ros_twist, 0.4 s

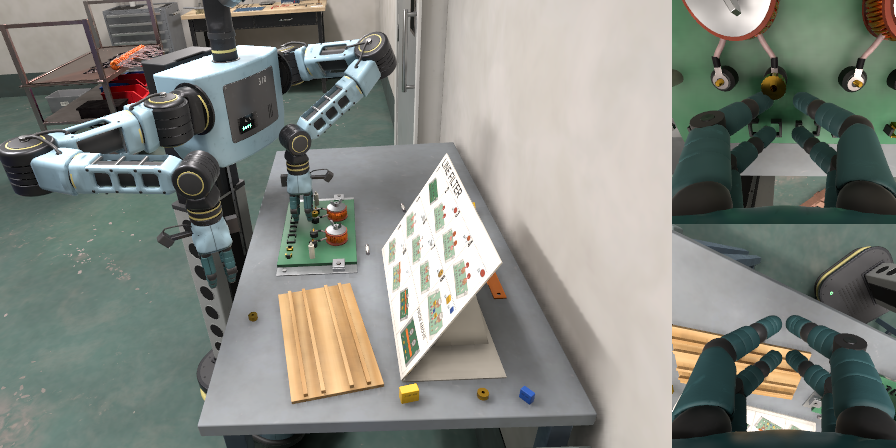R 299 -401 151, 0 0 -100, -81 59 0, 3, tips 19 -9 131, 19 9 131, -19 9 131, -19 -10 131. L 218 14 47, 0 1 -100, 47 -88 -1, 16, tips 18 15 131, 19 -17 131, -19 -15 131, -19 16 131. Base. Camera 882 -922 713, -44 73 -53, 87 48 -6

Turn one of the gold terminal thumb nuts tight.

right_twist: {linear: {x: 0.003, y: 0.002, z: 0.000}, angular: {x: 0.00, y: 0.00, z: 0.00}}
right_gripper: {position: 0.003}
right_thumb: {thumb_x: 0.000, thumb_y: 0.000, thumb_z: 0.000}
right_index: {index_x: 0.000, index_y: 0.000, index_z: 0.000}
right_middle: {middle_x: 0.000, middle_y: 0.000, middle_z: 0.000}
right_ring: {ring_x: 0.000, ring_y: 0.000, ring_z: 0.000}
left_twist: {linear: {x: 0.010, y: 0.058, z: -0.001}, angular: {x: 0.00, y: 0.00, z: 0.00}}
left_gripper: {position: 0.015}
left_thumb: {thumb_x: 0.000, thumb_y: 0.003, thumb_z: 0.000}
left_index: {index_x: 0.000, index_y: 0.000, index_z: 0.000}
left_middle: {middle_x: 0.000, middle_y: 0.000, middle_z: 0.000}
left_ring: {ring_x: 0.000, ring_y: 0.000, ring_z: 0.000}
cmd_vel: {linear: {x: 0.000, y: 0.000}, angular: {z: 0.000}}
